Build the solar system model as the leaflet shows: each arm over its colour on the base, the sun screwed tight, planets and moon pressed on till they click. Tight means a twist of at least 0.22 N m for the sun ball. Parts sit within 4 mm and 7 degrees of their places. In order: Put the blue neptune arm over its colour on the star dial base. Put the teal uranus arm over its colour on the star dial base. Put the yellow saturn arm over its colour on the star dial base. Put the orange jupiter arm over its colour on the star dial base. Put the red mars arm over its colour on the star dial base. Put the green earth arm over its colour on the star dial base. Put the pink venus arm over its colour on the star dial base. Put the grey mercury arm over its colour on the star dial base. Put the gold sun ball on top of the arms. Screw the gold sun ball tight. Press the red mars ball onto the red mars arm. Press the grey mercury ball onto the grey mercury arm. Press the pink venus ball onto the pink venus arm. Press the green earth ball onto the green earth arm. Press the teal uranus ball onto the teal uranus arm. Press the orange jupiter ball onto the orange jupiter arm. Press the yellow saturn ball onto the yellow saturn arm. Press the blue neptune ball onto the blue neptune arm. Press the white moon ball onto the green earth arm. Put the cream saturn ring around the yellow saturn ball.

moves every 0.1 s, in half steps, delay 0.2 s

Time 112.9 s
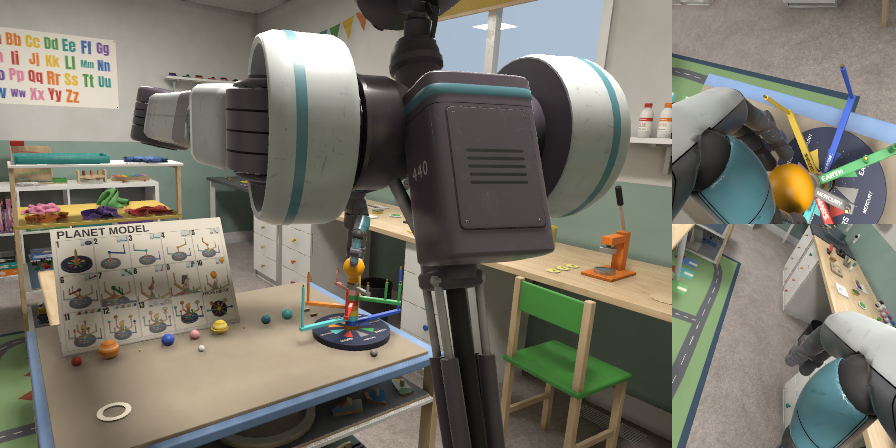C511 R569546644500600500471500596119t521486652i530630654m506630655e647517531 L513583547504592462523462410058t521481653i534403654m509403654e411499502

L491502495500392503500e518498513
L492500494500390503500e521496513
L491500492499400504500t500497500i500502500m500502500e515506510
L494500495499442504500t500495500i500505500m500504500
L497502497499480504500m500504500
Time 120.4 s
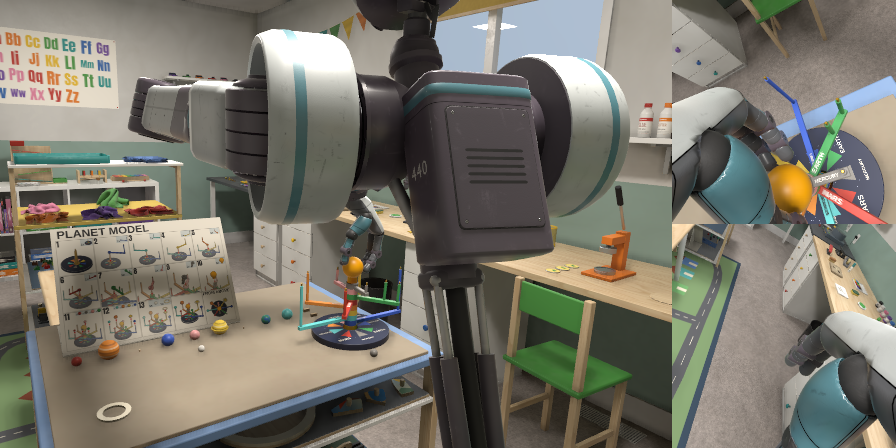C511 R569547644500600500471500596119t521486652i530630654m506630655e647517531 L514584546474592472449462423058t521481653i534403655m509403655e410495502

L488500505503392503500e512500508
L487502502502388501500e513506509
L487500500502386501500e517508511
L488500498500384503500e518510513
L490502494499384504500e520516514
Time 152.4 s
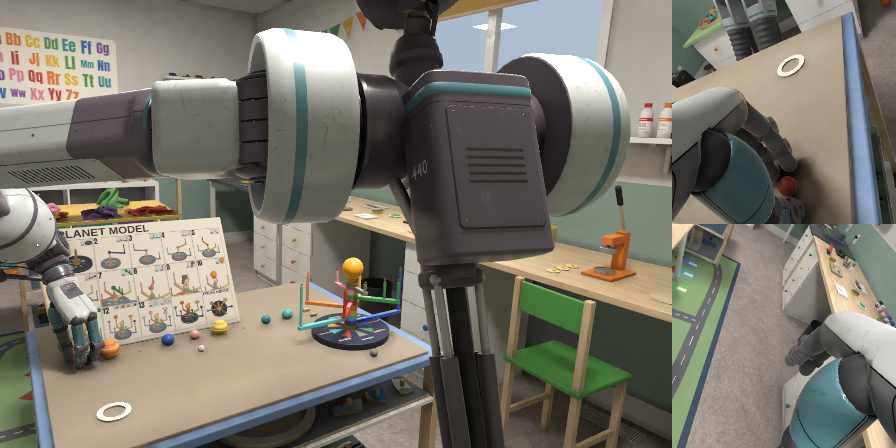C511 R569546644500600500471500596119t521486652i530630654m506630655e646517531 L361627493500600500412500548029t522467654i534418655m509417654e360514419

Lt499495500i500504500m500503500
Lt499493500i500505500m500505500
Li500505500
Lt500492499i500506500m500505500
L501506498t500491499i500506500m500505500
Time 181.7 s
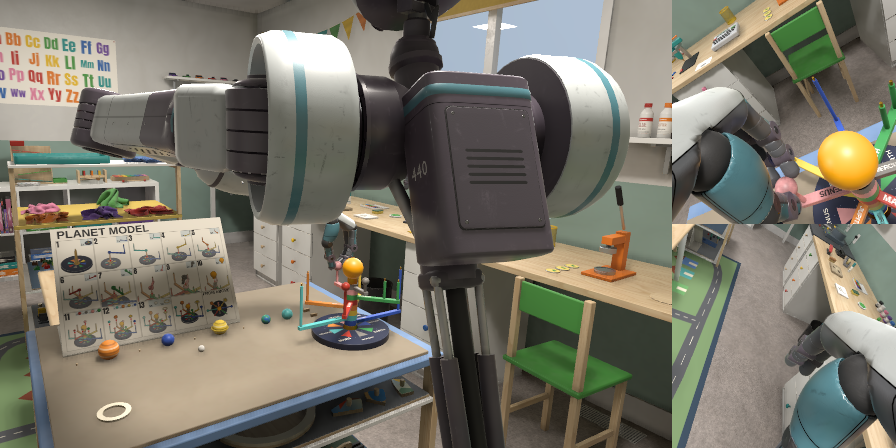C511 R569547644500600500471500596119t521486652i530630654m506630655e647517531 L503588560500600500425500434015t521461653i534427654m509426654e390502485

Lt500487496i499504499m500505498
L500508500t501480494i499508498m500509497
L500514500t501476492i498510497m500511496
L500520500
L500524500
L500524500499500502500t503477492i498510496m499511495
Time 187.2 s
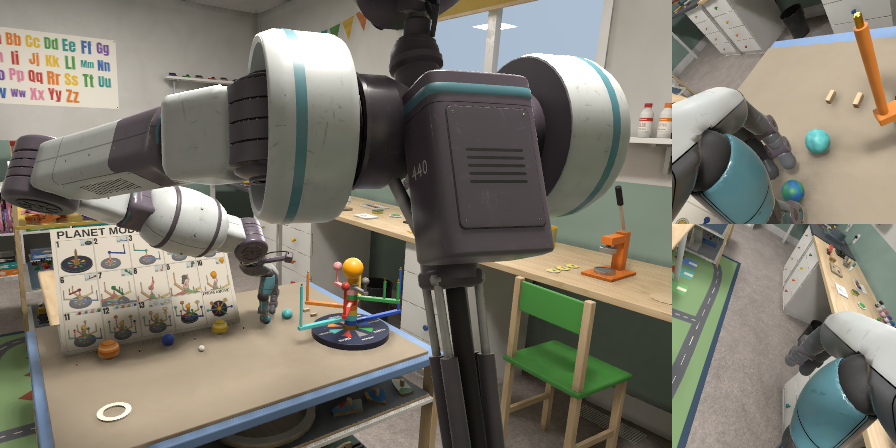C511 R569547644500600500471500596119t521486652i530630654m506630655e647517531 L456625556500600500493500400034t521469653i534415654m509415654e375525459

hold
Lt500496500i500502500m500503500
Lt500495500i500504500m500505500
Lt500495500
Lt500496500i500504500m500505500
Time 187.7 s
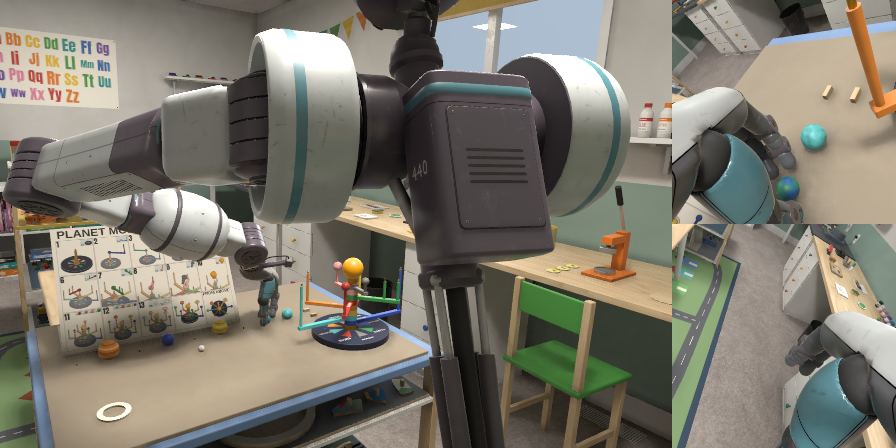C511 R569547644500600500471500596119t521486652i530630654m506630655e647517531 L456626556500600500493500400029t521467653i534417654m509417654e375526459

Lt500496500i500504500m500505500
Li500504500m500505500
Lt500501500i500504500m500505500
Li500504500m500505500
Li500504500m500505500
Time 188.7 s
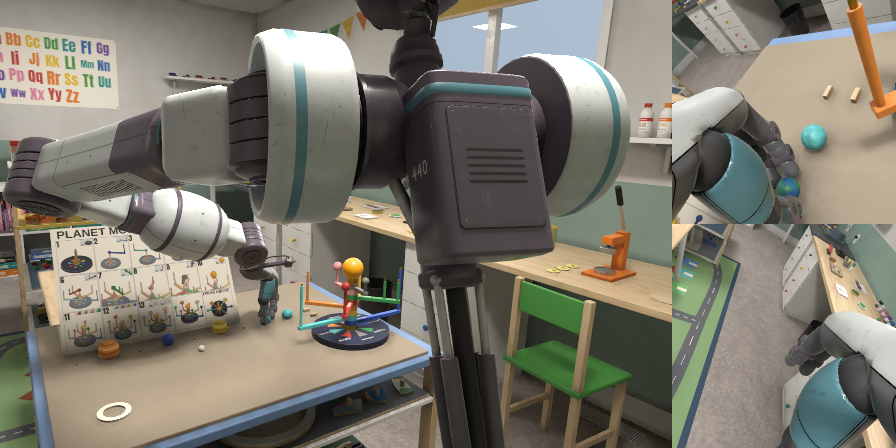C511 R569547644500600500471500596119t521486652i530630654m506630655e647517531 L456626556500600500493500400018t521465653i534427655m509425655e375526459

hold
Li499502500
hold
Lt500496499
hold
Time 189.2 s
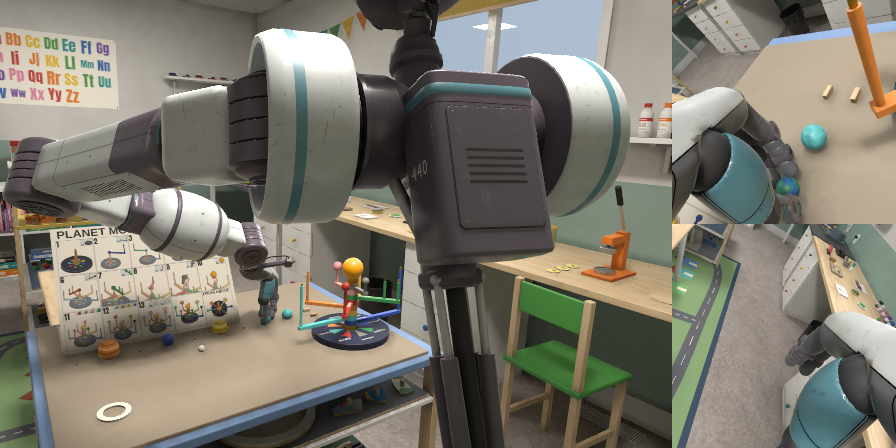C511 R569547644500600500471500596119t521486652i530630654m506630655e647517531 L456626556500600500493500400016t522463653i533427655m509427654e375526459

L500490500m500502499
L500474500
L512448502
L533424502e501464514
L554404504e510454532
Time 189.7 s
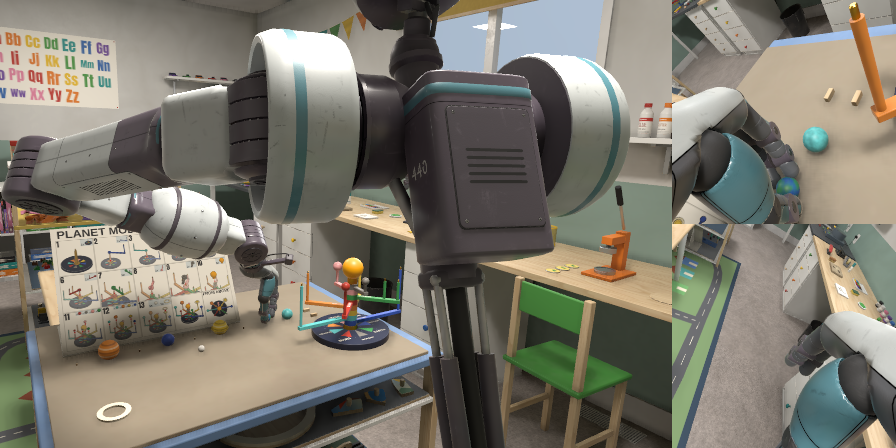C511 R569547645500600500471500596119t521486652i530630654m506630655e647517531 L456622557500600500493500400016t522463653i533427655m509427654e374523458

L569396506e516454540
L576394507t500495499i500503499e521456547
L577392508m500503499e525452550
L580396502499502502500e530452554
L586400497500506500500t500494499e535454554
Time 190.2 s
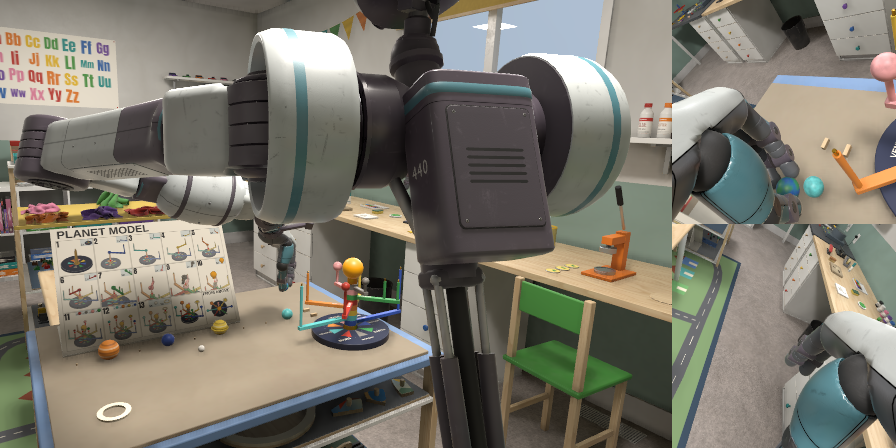C511 R569547644500600500471500596119t521486652i530630654m506630655e647517531 L474594558500600500493500400015t521463653i534427655m509427654e378512468

L594412488500512500500e540456555
L603422480500518500500t500495499e544458556
L611440471497522500500t500496499e546466557
L616452462497528500500i500502499e551472557
L617472455500532500500e557482557
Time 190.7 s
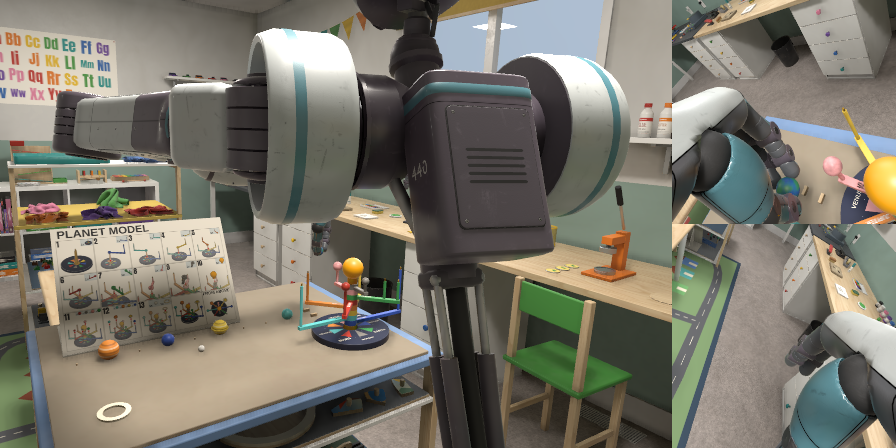C511 R569547644500600500471500596119t521486652i530630654m506630655e646517531 L499572555500600500482500402015t521463653i534427655m509427654e389501482

L617490452500534500500m500502499e558494555
L606522456498532499500e556516551
L587558466498526499500e546540542
L555578479500516497500t500495499e535554527
L525568490500508497500m499503499
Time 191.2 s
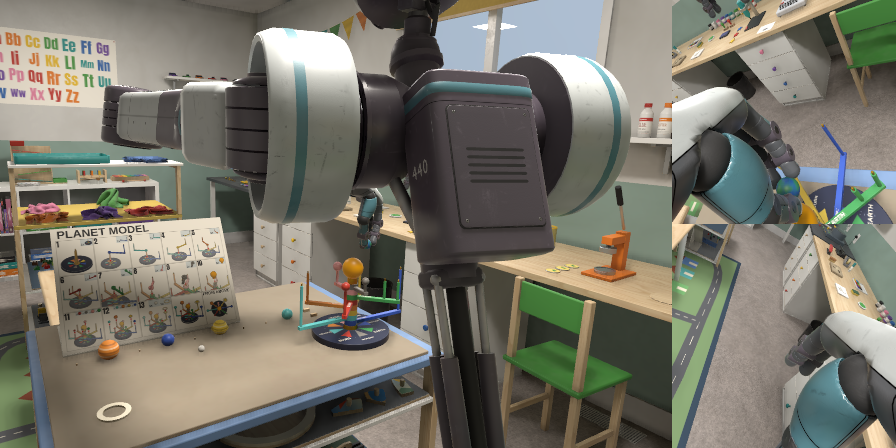C511 R570547644500600500471500596119t521486652i530630654m506630655e646517531 L528573543499600500455500410015t521463653i534427654m509427654e403502497

L505542497t500494499i499503499
L500522497t500495499i499502499
Lt500496500i499502500m500502500
Lt500496499
hold
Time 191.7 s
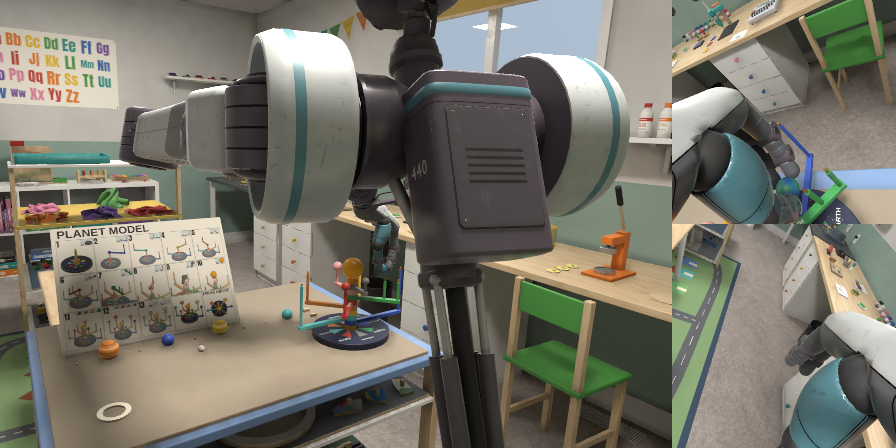C511 R569546644500600500471500596119t521486652i530630654m506630655e646517531 L531583542500600500452500412015t521463653i534427654m509427654e406509498

L504504498
L514508496
L517512496
L510514498
L503514500
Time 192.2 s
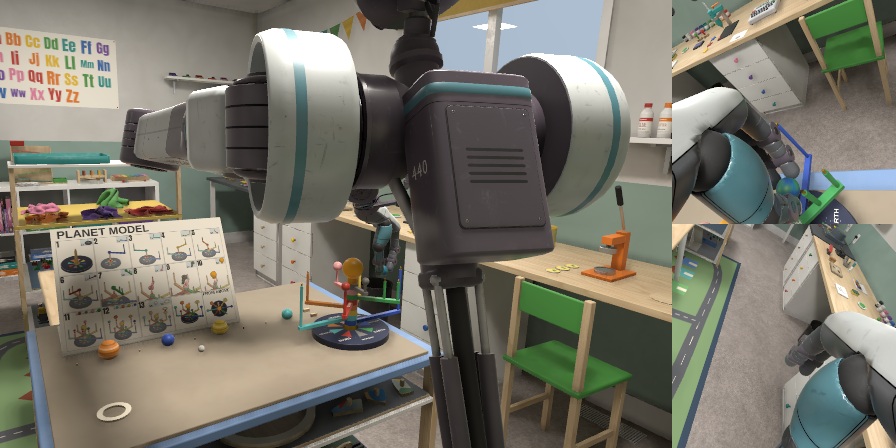C511 R569547644500600500471500596119t521486652i530630654m506630655e646517531 L533585541500600500452500412015t521463653i534427655m509427655e407511499

L500512500
L500508500
hold
hold
Lt501494499m500503499
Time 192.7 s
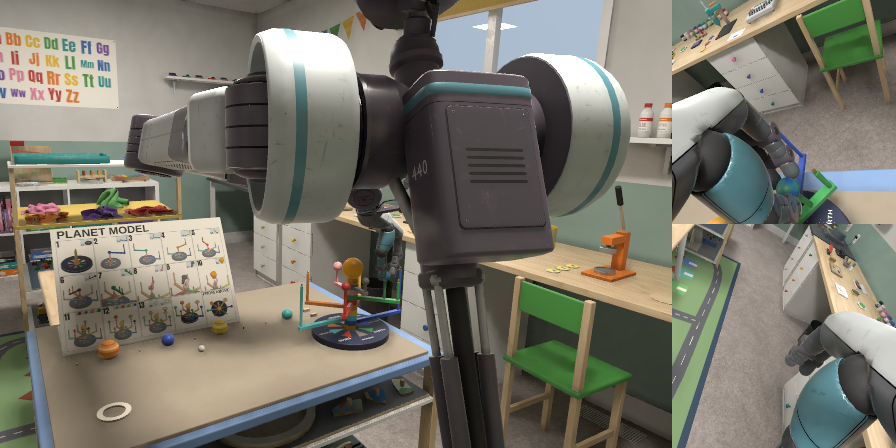C511 R569547644500600500471500596119t521486652i530630654m506630655e647517531 L534587541500600500452500412015t521463653i533427655m509427655e408513499

L500502500t501489497i499505498m500505497
L500508500t502483495i499508497m499508496
L500514500
L499518502t502482495i499508497m499508497
L499524502t502480495i498509497m500509497e504510501
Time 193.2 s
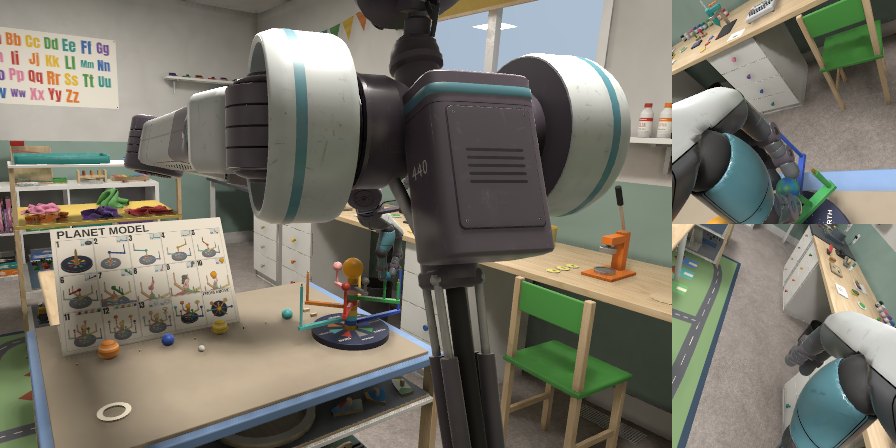C511 R569546644500600500471500596119t521486652i530630654m506630655e647517531 L534588541501600500452500412013t521462653i534429654m508429654e408513499

Lt502478493i498510496m500510496
Lt503476493m500510496
L499514502
L500508500
L500502500
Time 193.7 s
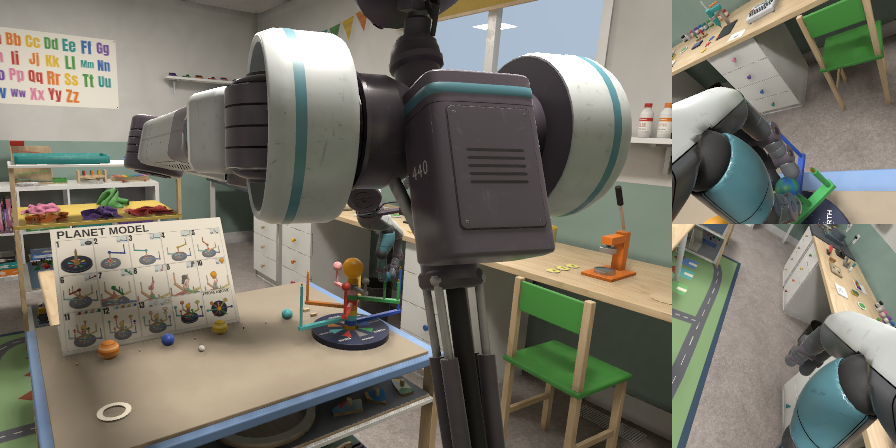C511 R569547644500600500471500596119t521486652i530630654m506630655e646517531 L534588541501600500452500412013t521462653i534429654m509429654e408513499

L500496500
L502496501
L502496501t502480494i498509497
Lt502478493i498510497
Lt502477493m499511495
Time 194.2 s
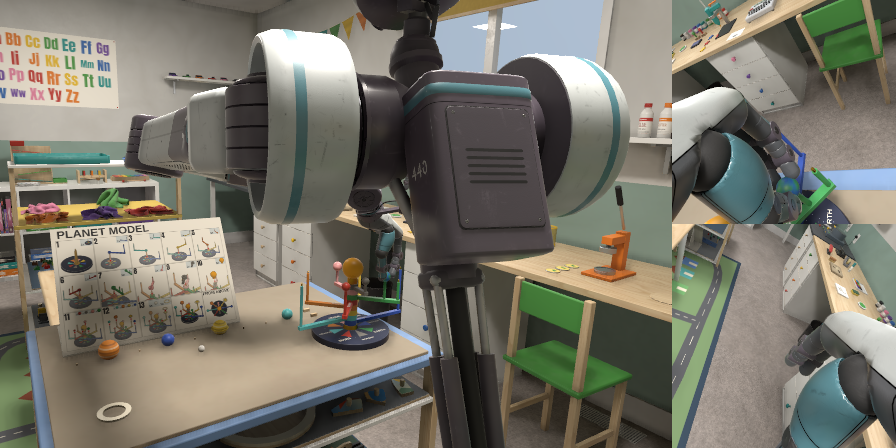C511 R569547644500600500471500596119t521486652i530630654m506630655e647517531 L534588541500600500452500412013t521462653i534429654m509429654e408513499

Lt502482495i498508497m499509496
Lt500494499i499502499m500503499
Lt500501500i500499500m500499500
hold
Li500499500m500499500
Lt500500499i500498500m500499500
Lt500502500i500497500m500496500
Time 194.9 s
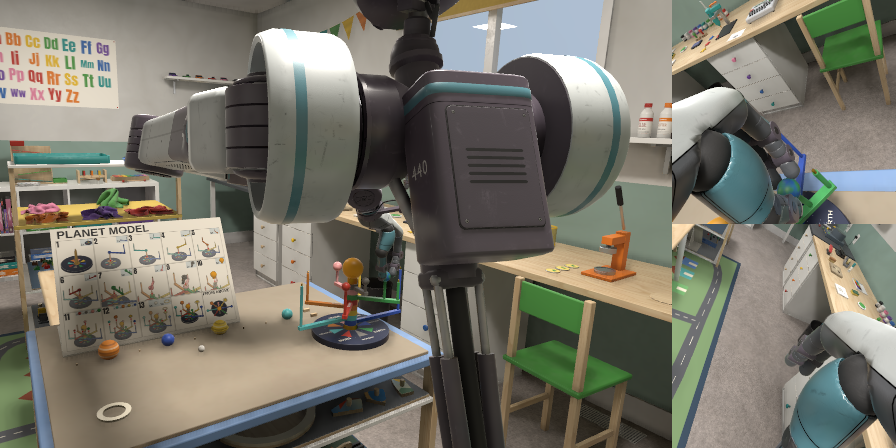C511 R569547644500600500471500596119t521486652i530630654m506630655e647517531 L534587541500600500452500412017t521465653i534427654m509427655e408513499

Lt500506500i500492500m500490500
Lt500506500i500491500m500490500
Lt500503500
Lt500499500
hold
L500498500
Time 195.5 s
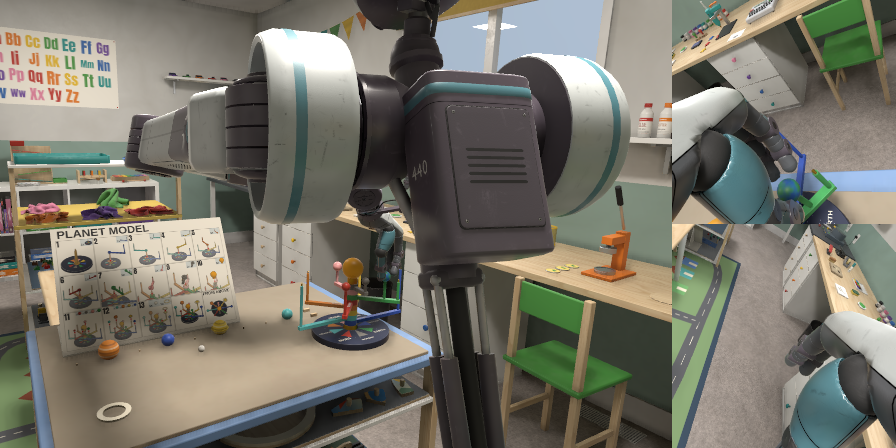C511 R569547644500600500471500596119t521486652i530630654m506630655e647517531 L534587541500600500452500412032t521470653i534417654m509416655e408513499

L500478500
L495454503502502501500e493462499
L475434523502506501500e475442486
L451430545500512500500t500501500i500498500m500499500e461436472
L427444567498516499500t500504500i500495500m500496500e449446459
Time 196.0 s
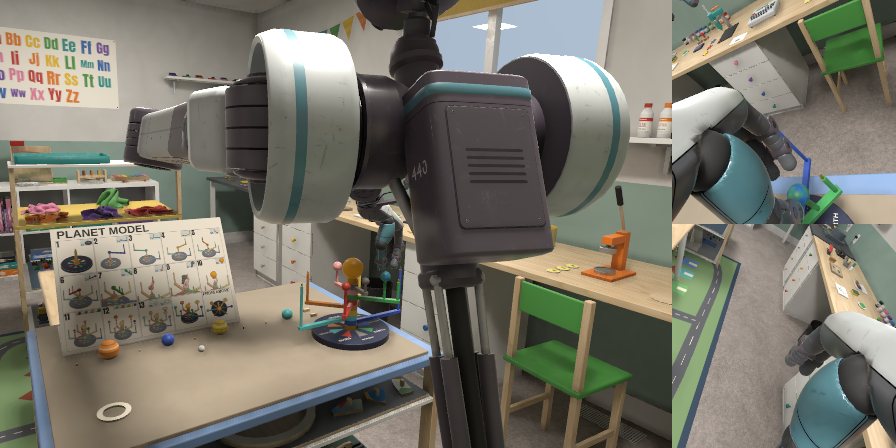C511 R569547644500600500471500596119t521486652i530630654m506630655e647517531 L532579543500600501451501413031t521468653i534417654m509416655e406506498

L411468579498520499500e445462453
L402486584498522499500e448478453
L398500579498520499500e455490457
L397524565498516499500e460508458
L399550548500514500500e461524459
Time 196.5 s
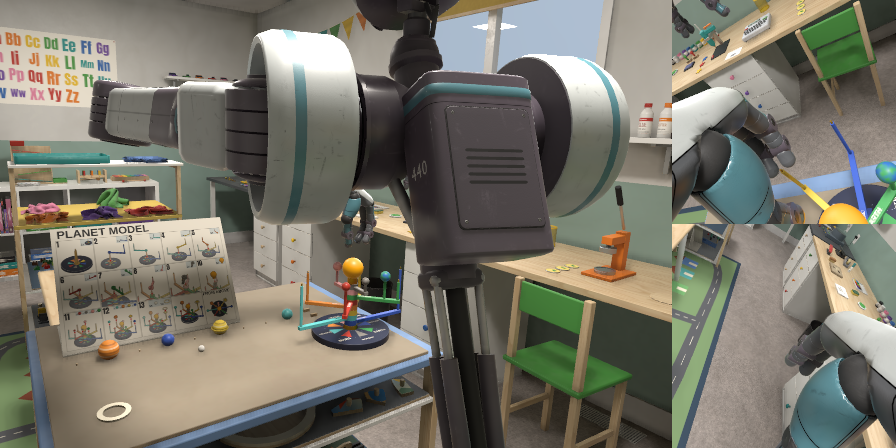C511 R569547645500600500471500596119t521486652i530630654m506630655e647517531 L507572564500600500435500424039t521472653i534412654m509412655e393497487

L403578525500508500500e463540460
L413594507500504500500e464548459
L420602495e468550460
L427602490e473546461
L429604487e476546464
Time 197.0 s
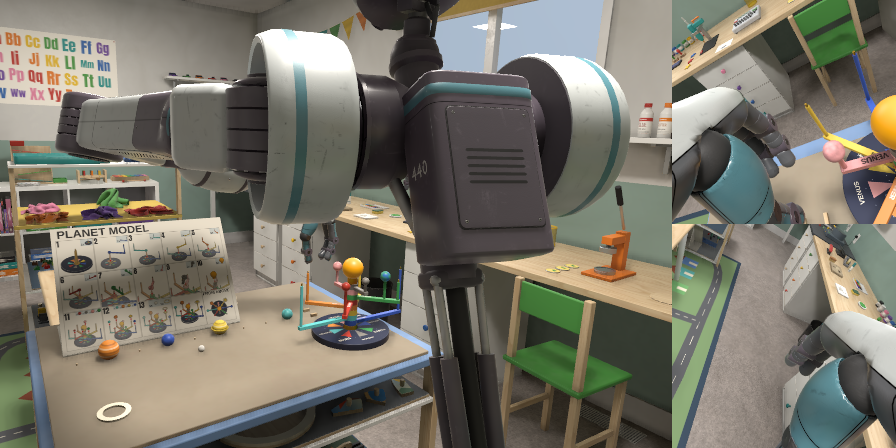C511 R569546645500600500471500596119t521486652i530630654m506630655e647516531 L485591568500600500431500428039t521472653i534412654m509412655e384506477

L435594489e480542467
L450574491e487532476
L465550494e492520482
L484522497e495508490
L495510496500500500500e498504496
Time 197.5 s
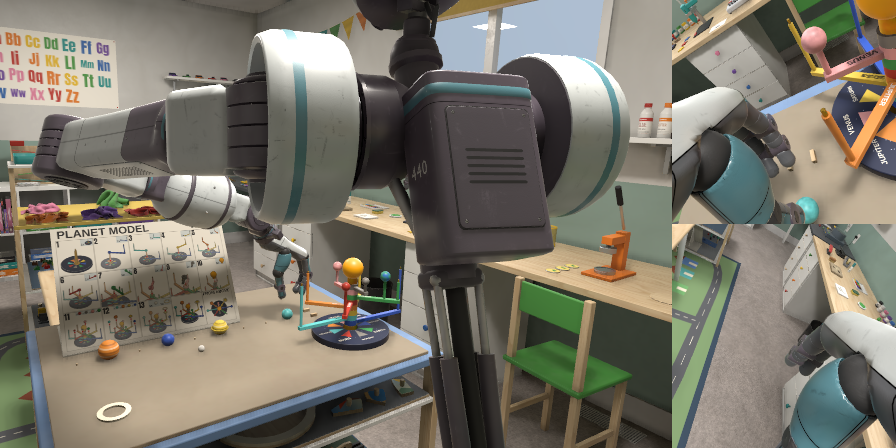C511 R569546645500600500471500596119t521486652i530630654m506630655e647516531 L469613566500600500431500428039t521472653i534412654m509412655e380516470

Le498500499
hold
L502502501
L500516503
L500534503
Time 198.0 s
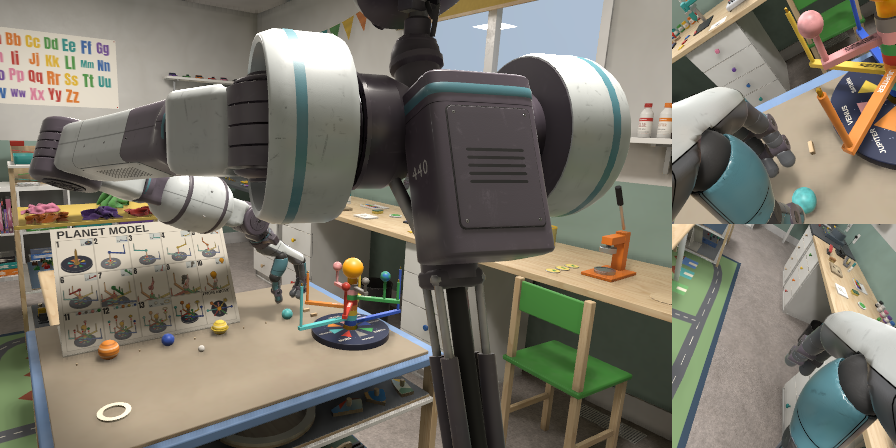C511 R569547644500600500471500596119t521486652i530630654m506630655e647517531 L469614565500600500431500428039t521472653i534412654m509412655e380516470

L500544503
L500540503
L500534500
L500528500
L498516499e503504503
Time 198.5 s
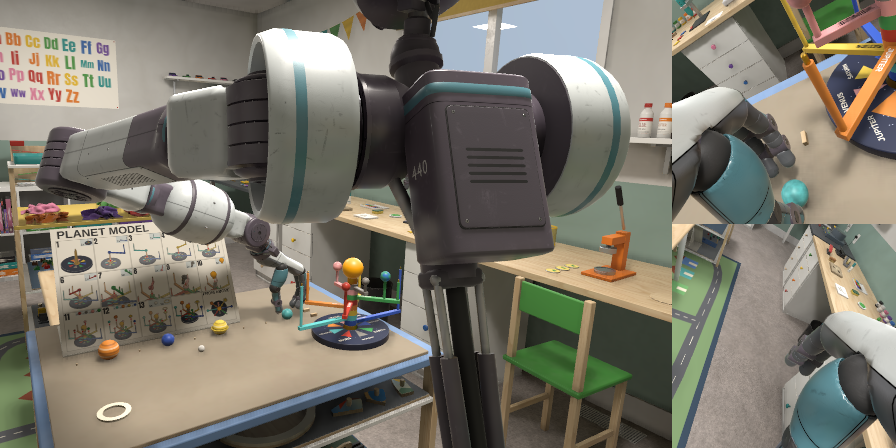C511 R569547645500600500471500596119t521486652i530630654m506630655e647517531 L470623566500600500431500428039t521472653i534412654m509412655e382522471

Le500496503
hold
Lt500496500i500501500m500502500
Lt500493500i500504500m500506500
hold
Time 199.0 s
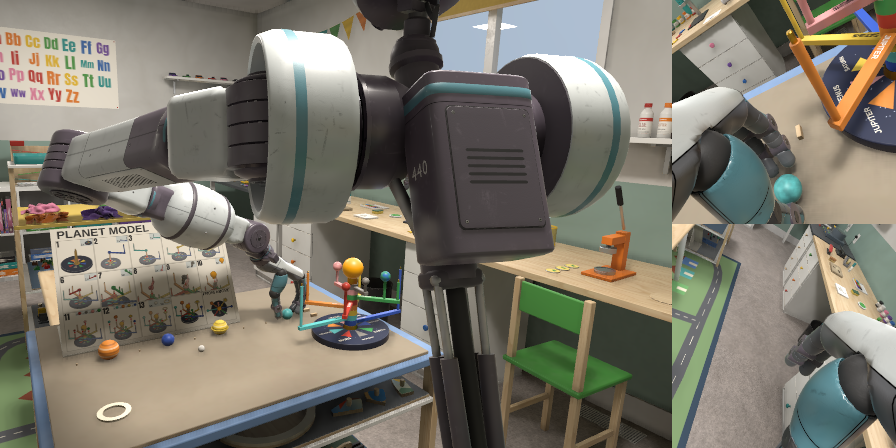C511 R569547644500600500471500596119t521486652i530630654m506630655e647517531 L469625566500600500431500428039t521472653i534412654m509413655e382522471

Lt500495500i500504500m500506500
Lt500496500i500504500m500506500
Lt500499500i500504500m500506500
Lt500501500i500504500m500506500
Li500504500m500501499
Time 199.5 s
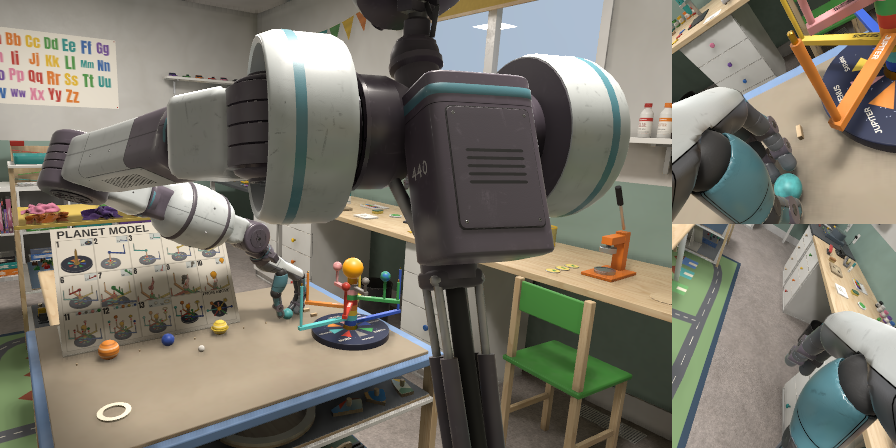C511 R569547644500600500471500596119t521486652i530630654m506630655e647517531 L469625566500600500431500428024t521465654i534419654m509422655e382522471

Li500504500m500500499
Li500505500
Li500505500
Lt500497499i499500500
Lt501493499i499500500m500502500
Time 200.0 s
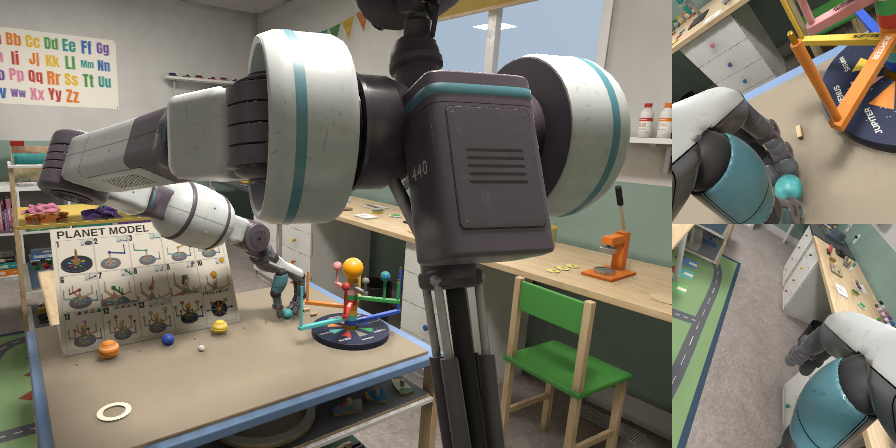C511 R569547644500600500471500596119t521486652i530630654m506630655e647517531 L469625566500600500431500428023t521467654i534424655m509423654e382522471

Lt501492498i499501499
Lt501495499
Lt500495499i500504499m499503499
Lt500494499
hold
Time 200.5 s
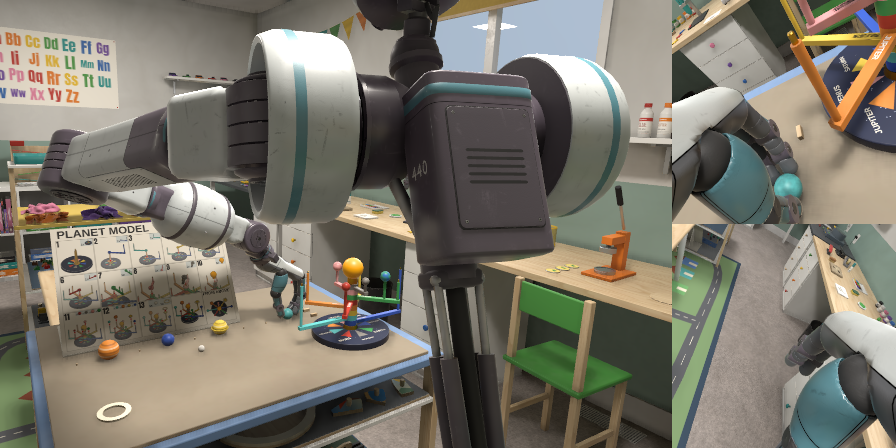C511 R569547644500600500471500596119t521486652i530630654m506630655e646517531 L469625566500600500431500428020t521464653i534423655m509424655e382522471

Lt501493499i499504499m500503499
L500498500
L502484501
L502464501
L500434500
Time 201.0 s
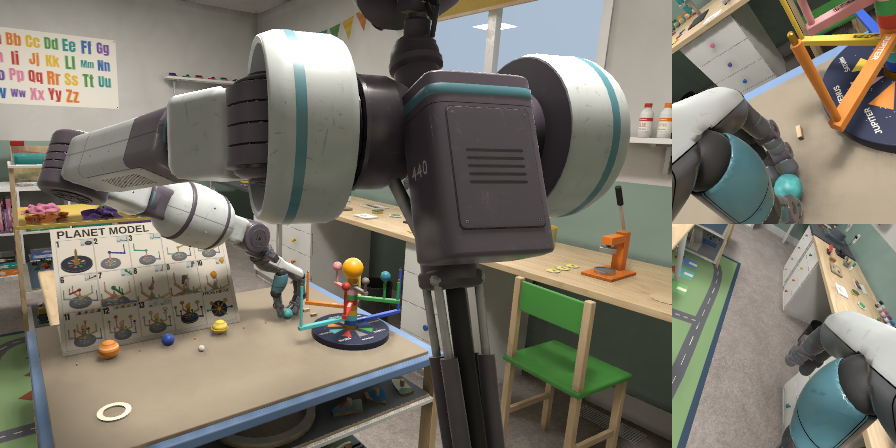C511 R569547644500600500471500596119t521486652i530630654m506630655e647517531 L469624566500600500431500428020t521464653i533423655m509424654e382522471

L498408499e483454486
L498386496t501493498i500505498e482440484
L501380490t501492498m500503498e480436480
L505396460t501491497m500504498e475446468
L513418427t501490498i499505499e468458451
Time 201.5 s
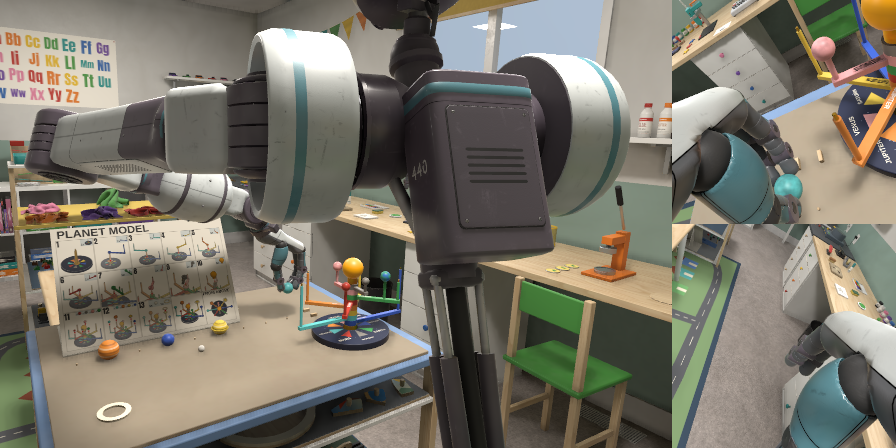C511 R569547644500600500471500596119t521486652i530630654m506630655e647517531 L469600565500600501431500428019t521464653i534424654m509424654e377510467

L520442399e467474443
L531458387t501491498e470484443
L535472385e475492449
L536480394e480496456
L528486418e486502467
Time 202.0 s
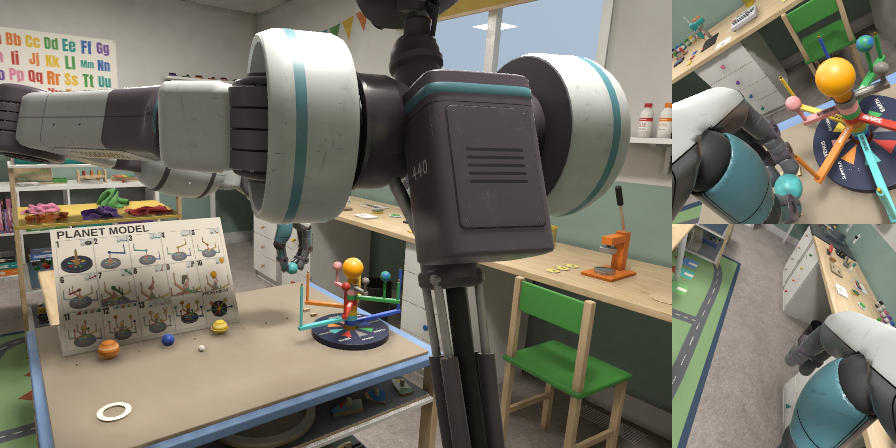C511 R569547644500600500471500596119t521486652i530630654m506630655e646517531 L476584538500600501431501428019t521463653i534424655m509424654e370503453

L519488447e491498479
L511496472
Lt501492498
Lt501494499i499504499m500502500
hold
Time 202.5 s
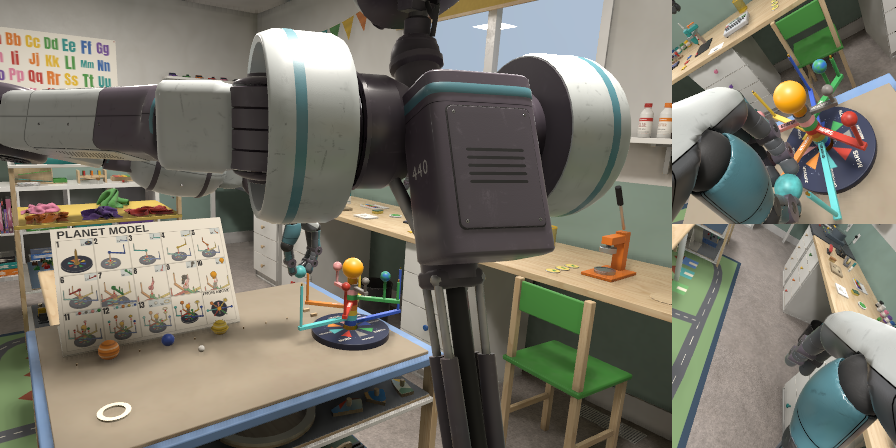C511 R569547644500600500471500596119t521486652i530630654m506630655e647517531 L480582528500600500431500428019t521464653i534424655m509424654e367503448

L501502498
L504508493m500503499
L508514488
L506516490
L504514495
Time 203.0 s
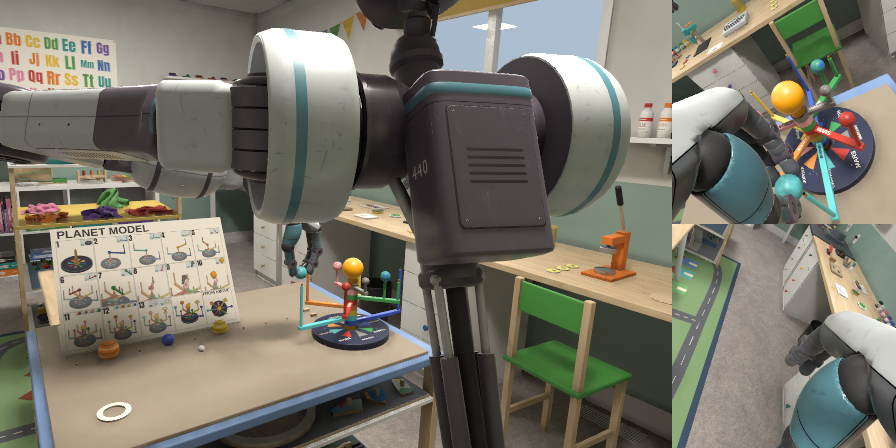C511 R569547644500600500471500596119t521486652i530630654m506630655e647517531 L481583526500600500431500428020t521464653i534424655m509424655e367504448

L500512500
L500510500
L500506500
hold
hold
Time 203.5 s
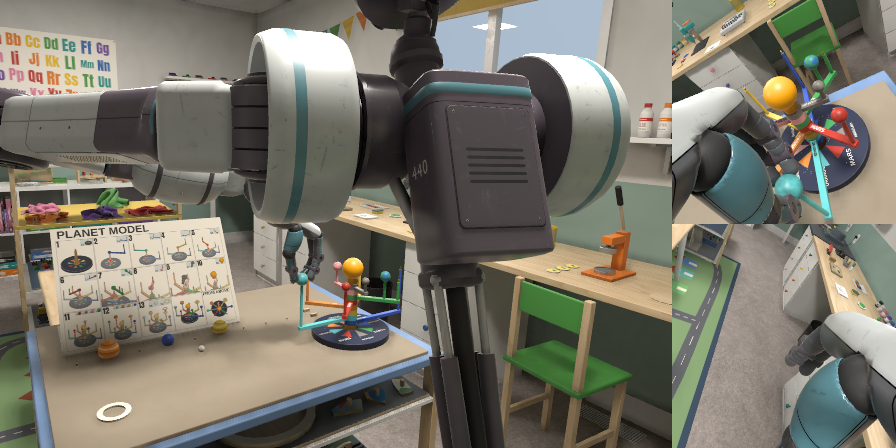C511 R569547644500600500471500596119t521486652i530630654m506630655e647517531 L481586526500600500431500428020t521464653i534424655m509424654e368506449

hold
Lt501488497i499507498m500505498
L500502500t502481494i498510496m499508496
L500508500t502479494i498511496m499509496
L500514500t502479494i498512496m499510496
L500518500t502478493
L499522502t503475492i498513496m500511496
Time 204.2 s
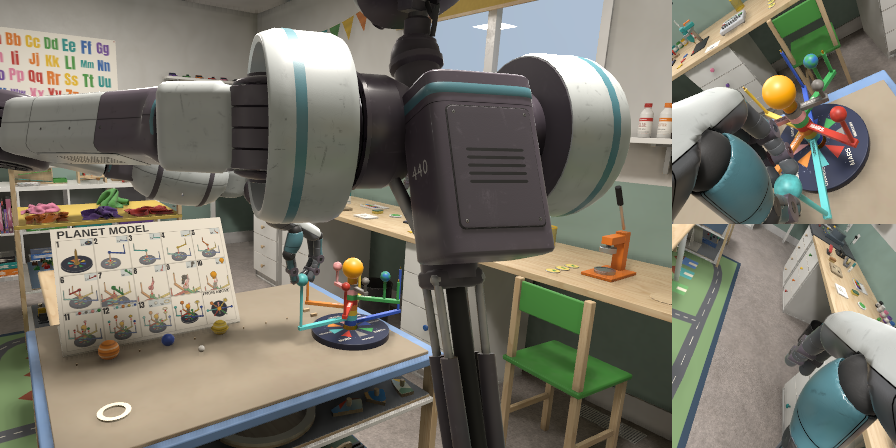C511 R569546644500600500471500596119t521486652i530630654m506630655e646516531 L481587526500600500431500428018t521463653i533425654m509426654e368506449

L499522502t503472491i498515495m500512495
Lt504470490m499512495
L499514502i498514496
L497506500
L499500502
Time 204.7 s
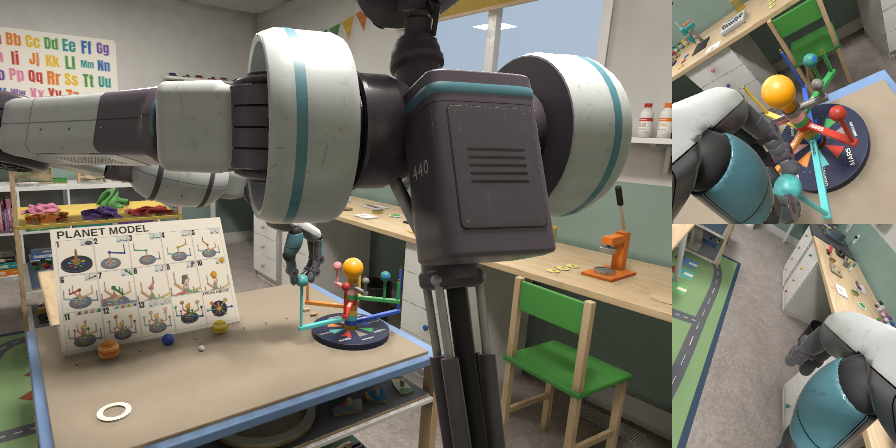C511 R569547644500600500471500596119t521486652i530630654m506630655e646517531 L481587526500600500431500428017t521463653i534425654m509426653e368507449

L499496502e499488502
L499496502e500490503
L500496500
hold
hold
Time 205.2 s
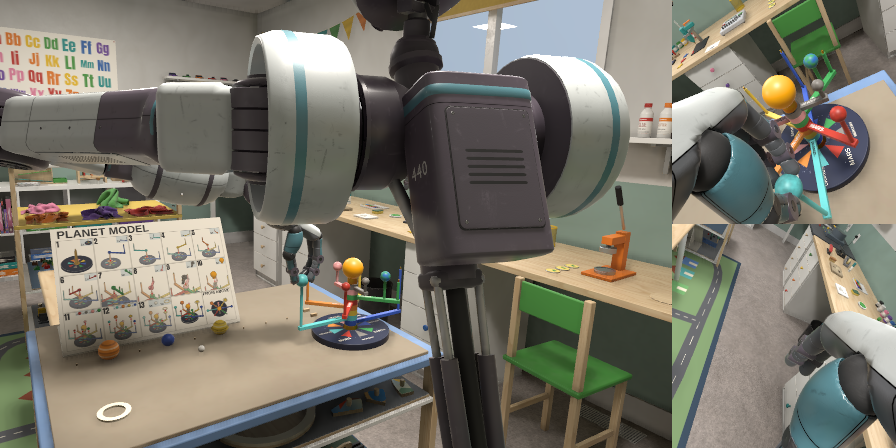C511 R569547644500600500471500596119t521486652i530630654m506630655e647517531 L481587526500600500431500428017t521462653i534425655m508426654e368506449

Lt502478493i498511496m500509496
Lt501492498i499504499m500503499
Lt500501500i500499500m500499500
hold
L500498500i500499500m500499500
Lt500500499i500499500m500499500
Lt500503500i500497500m500497500
Lt500506500i499492500m500493500
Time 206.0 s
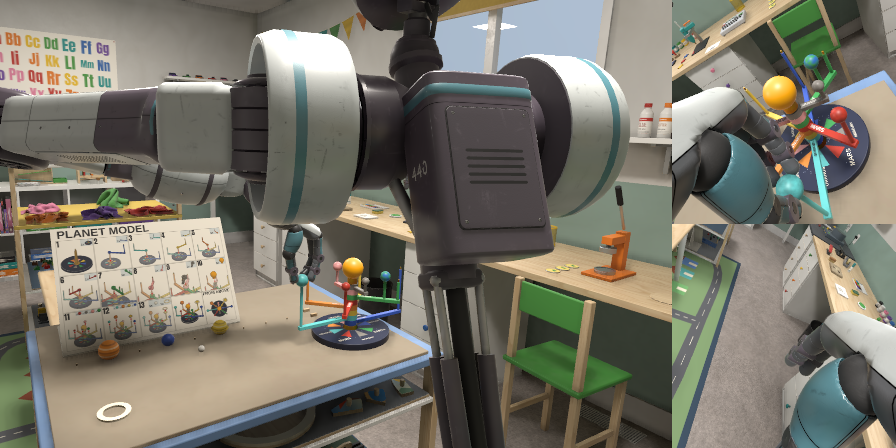C511 R569547644500600500471500596119t521486652i530630654m506630655e647517531 L481586526500600500431500428021t521465653i535423655m508424654e368505449

Lt500508500i499491499m500491500
Lt500504500
Li500498500m501496500
Lt500499500
L500496500
